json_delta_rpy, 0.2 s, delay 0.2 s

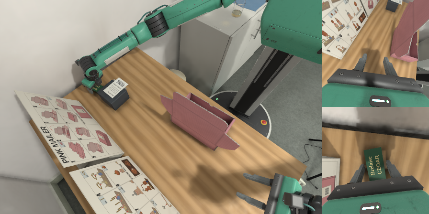R 603 -778 24, 5 -31 -95, -99 -13 -1, 66. L 667 54 215, 4 -71 -70, -100 -7 2, 50. Base. Camera 823 -104 770, -37 -33 -87, -58 81 -6

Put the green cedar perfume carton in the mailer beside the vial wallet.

{"right": {"position": {"x": -0.3, "y": 0.5, "z": 0.6}, "grip": 0.56}}
